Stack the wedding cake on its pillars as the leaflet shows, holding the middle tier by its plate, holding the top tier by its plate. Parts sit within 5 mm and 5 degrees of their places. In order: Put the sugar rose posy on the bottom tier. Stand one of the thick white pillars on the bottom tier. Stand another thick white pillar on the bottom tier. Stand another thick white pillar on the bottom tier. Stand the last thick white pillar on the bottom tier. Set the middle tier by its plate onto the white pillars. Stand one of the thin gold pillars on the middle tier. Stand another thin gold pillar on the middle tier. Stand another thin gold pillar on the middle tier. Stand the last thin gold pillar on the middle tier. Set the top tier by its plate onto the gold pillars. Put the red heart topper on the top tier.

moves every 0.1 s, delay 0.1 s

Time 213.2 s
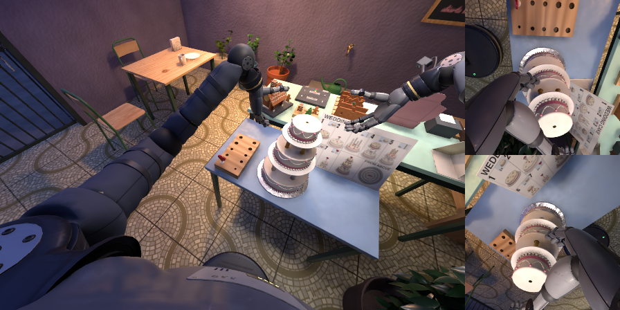C552 R604585373414537536535593488096t515480619i521613620m504614621r488614617l472612597e619544279 L538585380591537519537407504096t515520619i521386620m504388621r488386618l472388597e450584331 E513552

Lt501492503i496505502m502553460r502566459l507568485
Lt500494502i497505502m502527465r502542452l506555458
Lt500497501l503525459
Lm500502493l501504478
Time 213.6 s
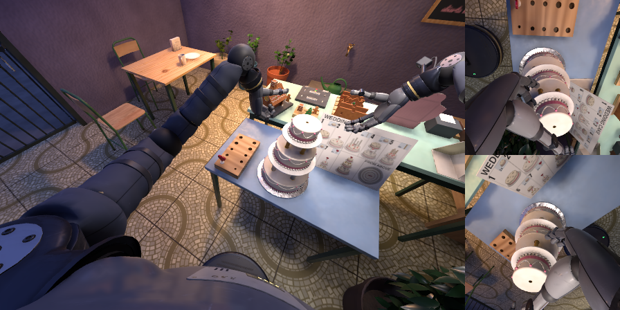C552 R604585373414537536535593488096t515480619i521613620m504614621r488614617l472612597e619544279 L538585380591537519537407505074t515512623i516392623m506454585r489458582l478458585e450584331 E513552

Lm500501494l501500495
R500500500 L500501500r500500498l501500498
R500506500e500504500 L500506500r500500498l500500498e500506500
R500514500e500512500 L500514499r500500498l500500498e500514500
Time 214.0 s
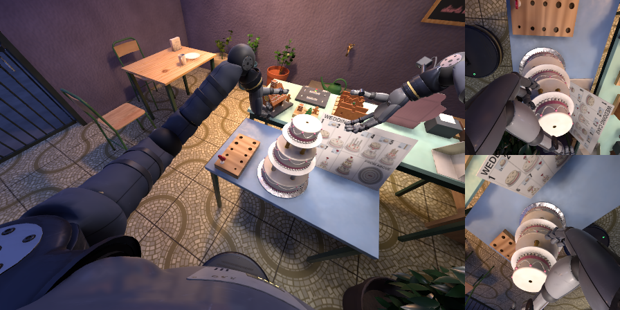C552 R604585373414537536535593488096t515480619i521613620m504614621r488614617l472612597e619544279 L538585380591537519537407504072t515512623i515394624m506456575r490460570l479461563e450584331 E513552

R499521500e500519500 L500522500r500500498l500500498e499520500
R499525501e500523500 L500525501r500500498e499522500
R500524500e500522500 L500523500e500522500
R500521500e500521499 L500521500e500521500
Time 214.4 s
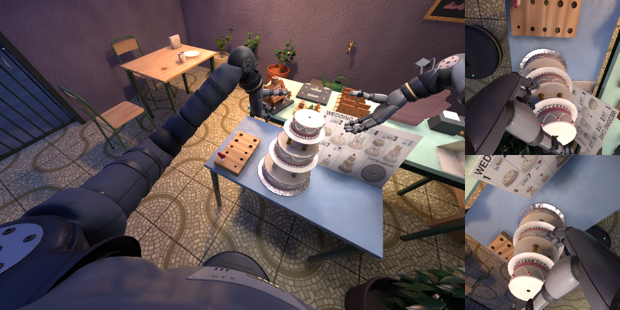C552 R603586373415537536535593488096t515480619i521613620m504614621r488614617l472612597e619544279 L538587380591537519537407504072t515512623i515394624m506456575r490460567l479461560e449584331 E513552

R500518499e500520499 L500519499e501520500
R500518499e500520499 L500518499r500499499e501519500
R500514500e500517500 L500513500e501516501
Re500509500 Le501508502
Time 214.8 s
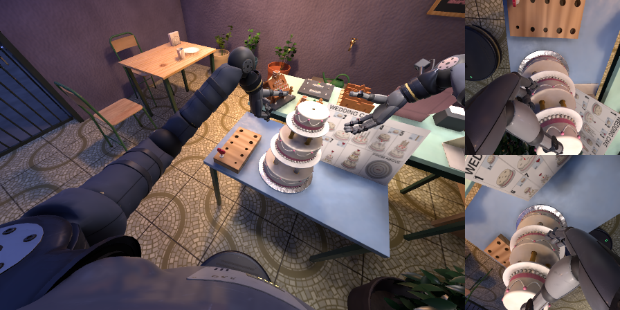C552 R604586373414537536535593488096t515480619i521613620m504614621r488614617l472612597e620544279 L538587380591537519537407504072t515512623i515394624m506456575r490460567l479461560e450584331 E513552

hold
L499499499
hold
hold
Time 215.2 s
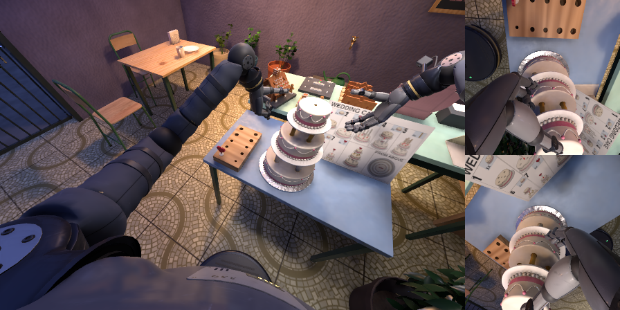C552 R604585373414537536535593488096t515480619i521613620m504614621r488614617l472612597e619543279 L538585380591537519537407504072t515512623i515394624m506456575r490460566l479461560e450583331 E513552

L494506504504504500500t500490502i500505502
L488511508508508500500t500483502i500511502
L483515510510510500500t500485501i500511501
L480516511512511500500t500490500i500512500
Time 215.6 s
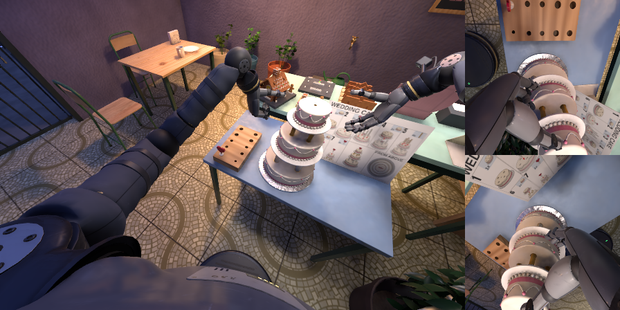C552 R603585373414537536535593488096t515480619i521613620m504614621r488614617l472612597e619543279 L536587381592536515537407497060t515503625i515400625m506456575r490460566l479461560e446585330 E513552

L479517511513512501500t500490500i500511500
L480516511513513501500t500487500i500512500
L481517510513513500500t500488500i500512500
L481517510513512500500t500490500i500511500
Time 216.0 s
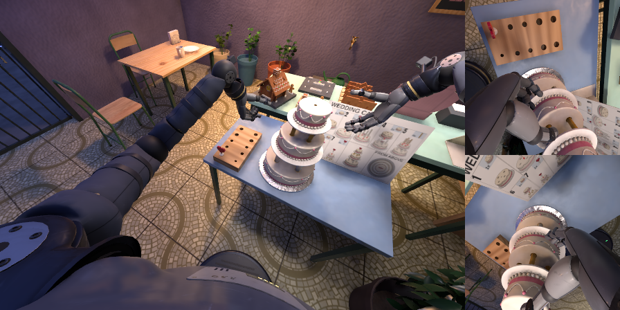C552 R604585373414537536535593488096t515480619i521613620m504614621r488614617l472612597e619543279 L528594386593535505535410474037t515488625i515416626m506456575r490460566l479461560e438589328 E513552

L481516510513512500500t500492500i500511500
L480516509513512500500t500498499i500504499m500500499r500500499l500500499
L480517508513513500500t500500499i500503500r501500500
L481517508513513500500t500499500i500502500r501500500
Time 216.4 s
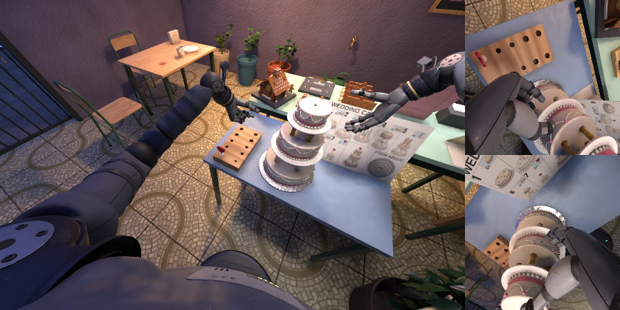C552 R604585373414537536535593488096t515480619i521613620m504614621r488614617l472612597e619543279 L519601390593535495528418451020t515478625i515428625m506456574r490460566l479461560e429593325 E513552

L481516507513512500500t501494499i501507499m500500498r500500499l501500499
L481516507513512501500t500501500i500501500m500500501r499500500l500500501
L481517506513512501500t500496499i500505499m501500500r499500499l500499500
L480516505513513500500t499502501i499498501m500500502r500500501l500500501
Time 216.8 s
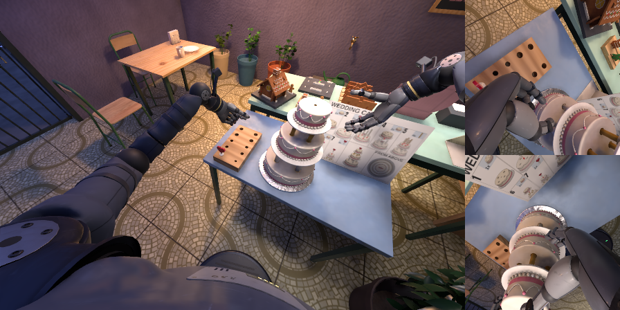C552 R604585373414537536535593488096t515480619i521613620m504614621r488614617l472612597e619543279 L511609392591538484517429432016t515475624i516432625m506456573r490460565l479461559e423596322 E513552

L480517505513513500500t500497500i500503500m500500499r500500499l501500500
L480517505514512500500t501494499i501505499m500500497r500500497l501500497
L480517504513512500500t500500501i500499500m500500501r500500501l501500500
L480517503513513500500t500502501m500500502l500500501
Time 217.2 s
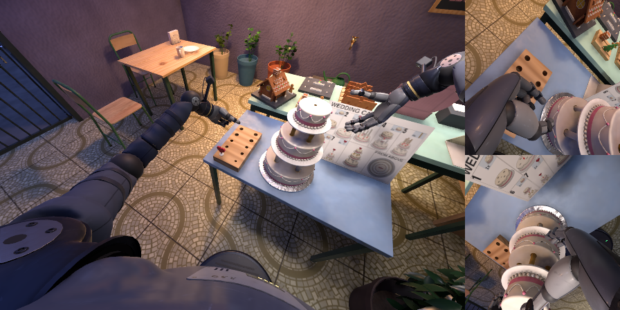C552 R604585373414537536535593488096t515480619i521613620m504614621r488614617l472612597e619543279 L502616394587542475503444417013t515473624i516434625m506457572r490460565l479461559e419598318 E513552

L480518503513513500500r500500502
L480518503513512500500
L480518502513512501500
L479518501514513501500
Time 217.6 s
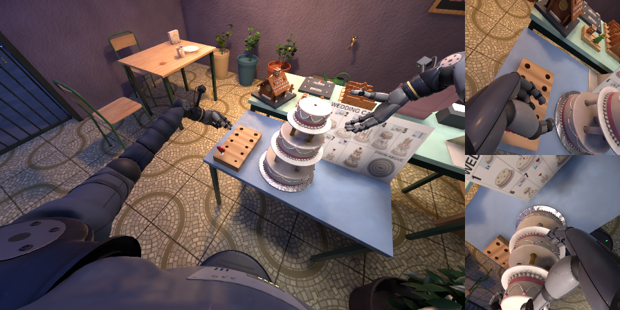C552 R604585373414537536535593488096t515480619i521613620m504614621r488614617l472612597e619543279 L494624396582547468486461409017t515475625i515431625m506457574r490460566l479461559e417600316 E513552

L479518501514513500500
L478519501513513500500
L478520501513513501500
L479520501513512501500
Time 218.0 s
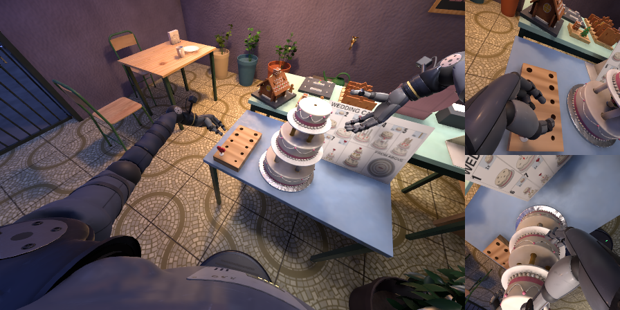C552 R604585373415537536535593488096t515480619i521613620m504614621r488614617l472612597e619543279 L484632396575555463469479407017t515475625i515431625m506457574r490460566l479461559e417601315 E513552

L480523499513512500500
L483526498512512500500
L491527496509509500500
L500524495506505501500
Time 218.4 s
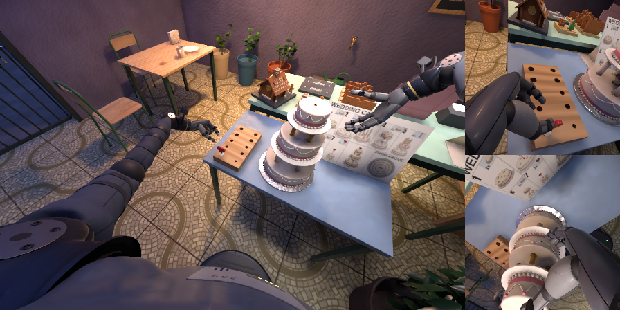C552 R604585373415537536535593488096t515480619i521613620m504614621r488614617l472612597e619543279 L475642396568562461453496412017t515475625i515431625m506457574r490460566l479461559e420601317 E513552

L503516496503502501500
L502505498
hold
hold
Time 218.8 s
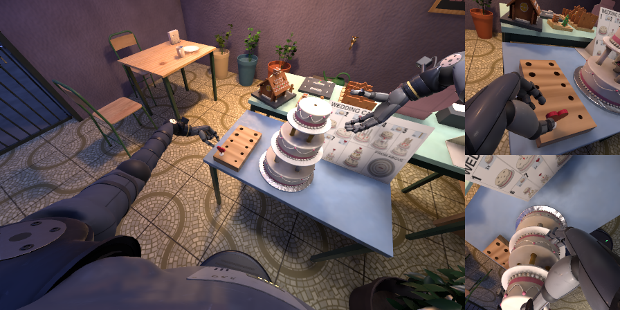C552 R604585373414537536535593488096t515480619i521613620m504614621r488614617l472612597e619543279 L476649394566564461449501414017t515475625i515431625m506457574r490460566l479461559e423602317 E513552

hold
hold
L505507497t500496499i500501500
L510514493t500491498i500506499m500500498r500500498l500500499
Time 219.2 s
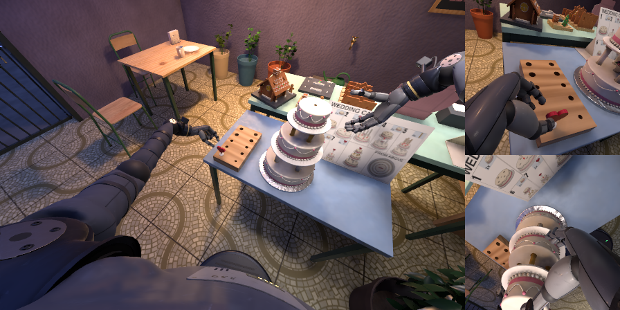C552 R604585373414537536535593488096t515480619i521613620m504614621r488614617l472612597e619543279 L475649394566565461449501414017t515475625i515431625m506457574r490460566l479461559e423602317 E513552

L513516492t500497500i500501500m499500500r499500500l501500500
L512514493499500500500t500496499i500504499m500500499r500500499l500500499
L511511493t500502501i500501501m500500501r500500501l500500501
L509509494500500500500t500499500i500502500l500500501
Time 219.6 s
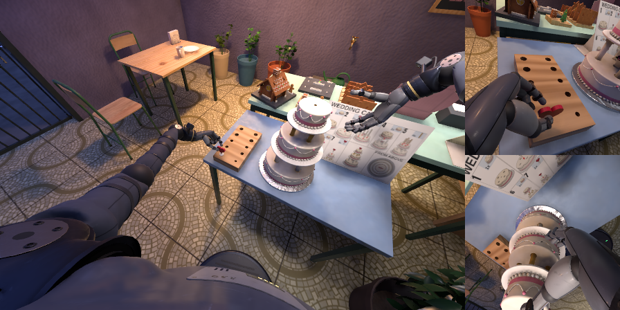C552 R604585373414537536535593488096t515480619i521613620m504614621r488614617l472612597e619543279 L481656391566564460449500414009t515469624i516434625m506457573r490460565l479461559e425605315 E513552

L505505497t500495499i500506499m500500497r500499498l500499498
Lt500502500i499500500m500500501r500500501l501500500
L500500500m500500501r500500501
Lt500499501i500501501
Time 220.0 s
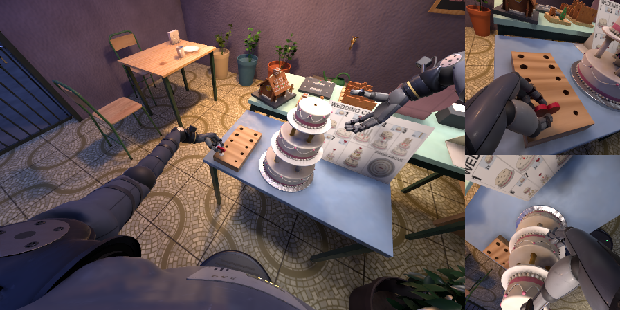C552 R604585373414537536535593488096t515480619i521613620m504614621r488614617l472612597e619543279 L482658390566564461449500414007t515469624i515437625m506457573r490460565l479461559e426607314 E513552

Li501505500
Lt500495500i501506500
Lt500495500i501506500
Lt500495500i501505500
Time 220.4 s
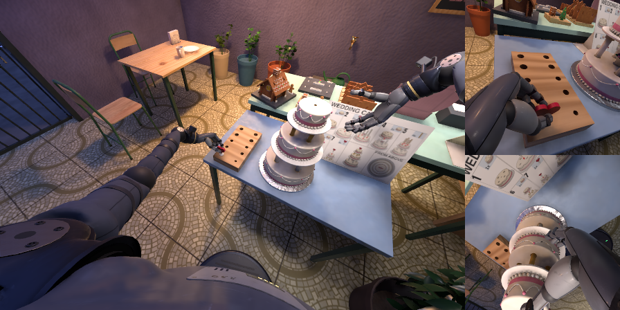C552 R604585373414537536535593488096t515480619i521613620m504614621r488614617l472612597e619543279 L483658390566564461449500414003t515466624i516440626m506457574r490460566l479461560e426607314 E513552

Lt500496500i501506500
Lt500499500i500504500
Lt500496498i500506498m500500499r500500499l500500499
Lt501492497i501508496m500500497r500500497l500500497
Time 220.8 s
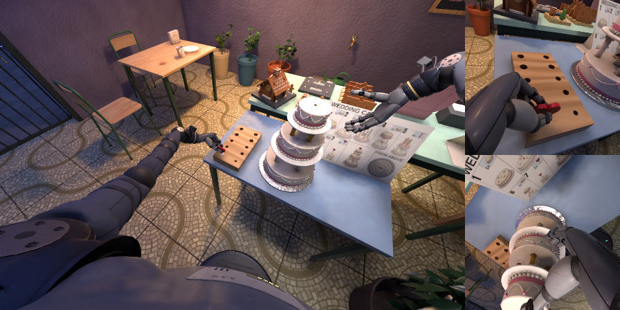C552 R604585373414537536535593488096t515480619i521613620m504614621r488614617l472612597e619543279 L483658390566564461449500414000t515464625i516444627m506457574r490460566l479461560e426607314 E513552

Li501506497
Lt501490498i501508498m500500497r500500497l501500497
Lm500500497r500500497l501499498
Lt500492498m500500497l501499498
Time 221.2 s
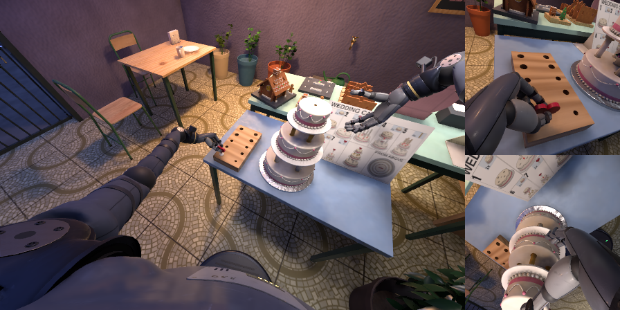C552 R604585373414537536535593488096t515480619i521613620m504614621r488614617l472612597e619543279 L483658390566564461449500414000t515463624i516444626m506457570r490460563l479461556e426607314 E513552

L500498500i502509497m500500497r500500497l500500498
L500486500e489499498
L500472500m500500497r500499498l500499498e482498496
L503463499e481496496
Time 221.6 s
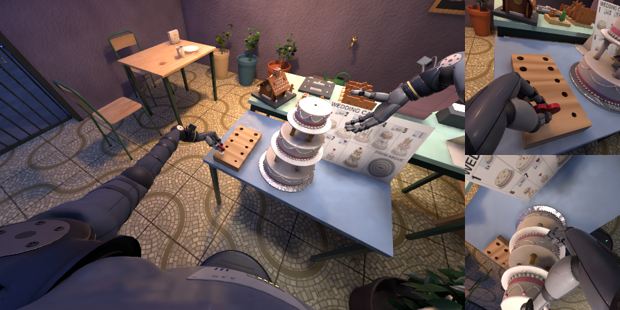C552 R604585373414537536535593488096t515480619i521613620m504614621r488614617l472612597e619543279 L482654390566564461449500414000t515463625i517445626m506457567r490460560l479460554e425607313 E513552

L507459498
L514456497t502492498m500499499r500499499l500499499
L520454496
L525453496
